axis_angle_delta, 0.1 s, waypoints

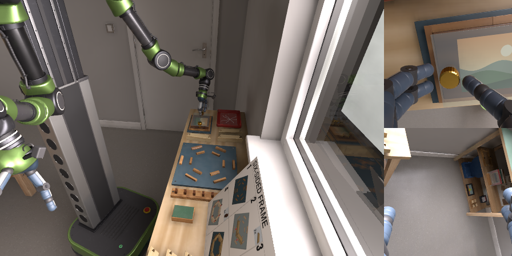R 347 -472 317, 53 -50 -68, 8 -77 63, 126, tips 0 -75 146, 12 74 147, -12 74 147. L 357 576 61, -1 1 -100, 7 -100 -2, 35, tips 0 26 146, 12 -25 147, -12 -25 146. Base. Camera 806 -595 722, -34 77 -53, 91 41 0

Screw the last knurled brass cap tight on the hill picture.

right position: 0.0 -0.1 0.0; rotation: 0.69 0.39 0.61 0.5; index: 0.0 0.0 0.0; middle: 0.0 0.0 0.0
left position: 0.1 0.0 0.1; rotation: 0.00 -0.01 1.00 49.5; gripper: 3.4; thumb: 0.0 0.0 0.0; index: 0.0 0.0 0.0; middle: 0.0 0.1 0.0
base: 0.0 0.0 0.0
